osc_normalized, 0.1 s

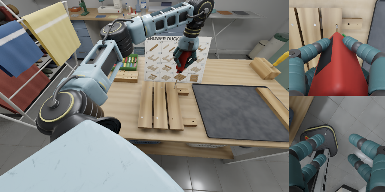R 388 -319 151, 0 0 -100, -20 -98 -1, 35, tips 18 -26 131, 19 26 131, -19 26 131, -19 -26 131. L 568 256 237, 0 -1 -100, 68 -73 1, 15, tips 22 15 128, 19 -16 130, -19 -15 129, -19 18 130. Base. Head 46 52. Camera 107 54 554, 43 45 -78, 72 -69 0

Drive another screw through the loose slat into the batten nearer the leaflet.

[0.000, 0.000, 0.000, 0.000, 0.000, 0.000, 0.38, 0.000, 0.000, 0.000, 0.000, 0.000, 0.000, 0.000, 0.000, 0.000, 0.000, 0.000, 0.000, 0.000, 0.000, 0.000, 0.000, 0.000, 0.000, 0.99, 0.000, 0.000, 0.000, 0.000, 0.000, 0.000, 0.000, 0.000, 0.000, 0.000, 0.000, 0.000, 0.000, 0.000, 0.000, 0.000, 0.000]
